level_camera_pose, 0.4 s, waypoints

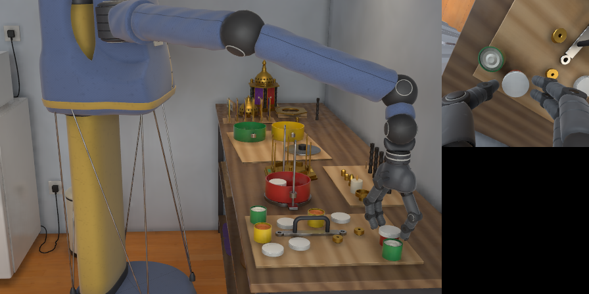R 446 615 1325, 0 100 1, -56 -1 83, 63, tips 0 -44 177, 15 42 178, -15 42 178. Base. Camera 677, 0 29 96, 100 0 0
R611654581500600501444499583063t500500500i500500500m500500500 B500500500

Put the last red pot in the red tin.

R611655581500600501444500583058t500504500i500495500m500496500
